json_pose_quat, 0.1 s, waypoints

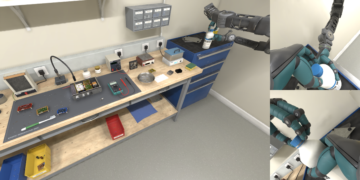R 586 -93 831, 35 92 -17, 93 -36 0, 52, tips 15 17 124, 22 83 125, 5 84 125, -12 87 121. L 582 -111 912, 0 1 -100, 39 92 1, 47, tips 15 -16 124, 24 -78 126, 6 -77 125, -10 -40 63. Base. Camera -143 1365 1346, 62 -42 -66, -56 -83 -1
{"right": {"position": [0.586, -0.093, 0.831], "rotation": [0.365, -0.631, -0.435, -0.529], "gripper": 0.052, "thumb": [0.015, 0.017, 0.124], "index": [0.022, 0.083, 0.125], "middle": [0.005, 0.084, 0.125], "ring": [-0.012, 0.087, 0.121]}, "left": {"position": [0.582, -0.111, 0.912], "rotation": [0.000, -0.199, -0.980, -0.005], "gripper": 0.047, "thumb": [0.015, -0.016, 0.124], "index": [0.024, -0.078, 0.126], "middle": [0.006, -0.077, 0.125], "ring": [-0.010, -0.040, 0.063]}, "base": [0.000, 0.000, 0.000]}

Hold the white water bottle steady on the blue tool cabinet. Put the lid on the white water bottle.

{"right": {"position": [0.585, -0.092, 0.828], "rotation": [0.363, -0.634, -0.432, -0.529], "gripper": 0.038, "thumb": [0.015, 0.046, 0.117], "index": [0.020, 0.066, 0.124], "middle": [0.004, 0.078, 0.123], "ring": [-0.011, 0.081, 0.120]}, "left": {"position": [0.582, -0.111, 0.911], "rotation": [0.003, -0.099, -0.995, -0.009], "gripper": 0.046, "thumb": [0.015, -0.017, 0.124], "index": [0.024, -0.077, 0.126], "middle": [0.007, -0.077, 0.126], "ring": [-0.010, -0.040, 0.065]}, "base": [0.001, 0.000, 0.000]}
